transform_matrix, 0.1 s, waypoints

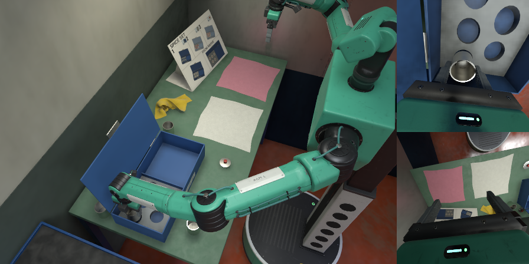R 413 -405 1288, 0 0 -100, 0 100 0, 110. L 716 476 939, -1 1 -100, -100 0 1, 55. Base. Camera 261 881 2135, 23 -58 -78, -93 -36 -1
right matrix: -1.000 0.000 -0.002 0.413 0.000 1.000 0.002 -0.405 0.002 0.002 -1.000 1.288; gripper: 0.110
left matrix: -0.004 -1.000 -0.006 0.716 -1.000 0.004 0.005 0.476 -0.005 0.006 -1.000 0.939; gripper: 0.055
base: 0.000 0.000 0.000

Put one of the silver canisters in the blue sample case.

right matrix: -1.000 0.001 -0.001 0.413 0.001 1.000 0.002 -0.405 0.001 0.002 -1.000 1.288
left matrix: -0.007 -1.000 -0.008 0.716 -1.000 0.007 0.004 0.476 -0.004 0.008 -1.000 0.937; gripper: 0.049
